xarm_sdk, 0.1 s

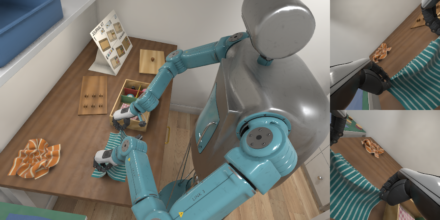R 466 -76 81, 2 0 -100, 100 -2 2, 0, tips 15 44 122, 20 56 125, 4 54 123. L 467 134 81, 2 0 -100, -100 1 -2, 0, tips 16 -45 123, 23 -56 125, 4 -54 124. Base. Camera 286 539 853, -1 -72 -70, -98 -13 14
right.set_servo_cartesian([466.4, -76.2, 80.6, 178.7, 0.2, 89.0])
right.set_gripper_position(0)
right.move_thumb(14.6, 44.0, 122.4)
right.move_index(20.1, 55.6, 124.7)
right.move_middle(3.7, 53.7, 122.9)
left.set_servo_cartesian([466.7, 134.3, 80.6, -179.0, 0.1, -90.7])
left.set_gripper_position(0)
left.move_thumb(16.2, -44.7, 122.7)
left.move_index(22.5, -56.4, 125.2)
left.move_middle(3.6, -53.6, 123.8)
base.move(0.0, 0.0, 0.0)

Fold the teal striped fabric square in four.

right.set_servo_cartesian([477.8, -76.1, 100.6, 176.2, 0.4, 89.9])
right.move_thumb(18.1, 63.4, 113.4)
right.move_index(19.8, 41.1, 118.1)
right.move_middle(4.1, 50.1, 121.1)
left.set_servo_cartesian([476.6, 134.2, 100.6, -176.6, -0.1, -90.2])
left.set_gripper_position(3)
left.move_thumb(18.4, -64.6, 113.5)
left.move_index(20.2, -39.9, 118.1)
left.move_middle(4.0, -48.8, 121.6)
base.move(0.0, -0.2, 0.0)
